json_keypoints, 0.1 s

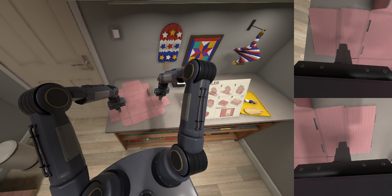R 524 -301 47, 1 3 -100, 4 -100 -3, 0. L 508 48 48, 1 -3 -100, 5 -100 3, 0. Base. Head -18 50. Camera 47 -25 701, 61 -20 -77, -31 -95 0
{"right": {"points": [523.0, -304.2, 166.6, 523.4, -291.0, 46.9, 524.3, -311.0, 46.4]}, "left": {"points": [507.6, 51.5, 167.7, 508.9, 38.2, 48.0, 507.9, 58.2, 47.4]}, "base": [0.0, 0.0, 0.000], "head": [-0.315, 0.872]}

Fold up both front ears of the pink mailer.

{"right": {"points": [467.6, -318.8, 154.9, 467.3, -307.5, 35.0, 468.2, -327.5, 34.8]}, "left": {"points": [451.2, 61.8, 155.2, 451.0, 51.3, 35.3, 450.1, 71.3, 35.2]}, "base": [0.0, -0.2, 0.000], "head": [-0.314, 0.872]}
